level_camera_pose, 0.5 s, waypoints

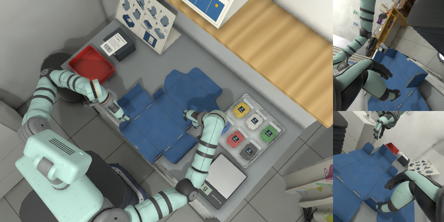R 60 1375 407, -6 100 -6, -70 0 71, 40, tips 13 10 105, 17 60 105, 4 66 105. L -237 1371 444, 18 97 17, -70 1 72, 36, tips 13 -14 104, 18 -60 105, 3 -65 105. Base. Camera 1511, -3 95 32, 100 3 0
R515844352494600494430500571040t500500500i500500500m500500500 L441843361518597517430501572036t500500500i500500500m500500500 B500500500

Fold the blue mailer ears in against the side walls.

R515852352494600494430500571023t500509500i500491500m500490500 L440852359518597518430499572020t500493500i500509500m500508500
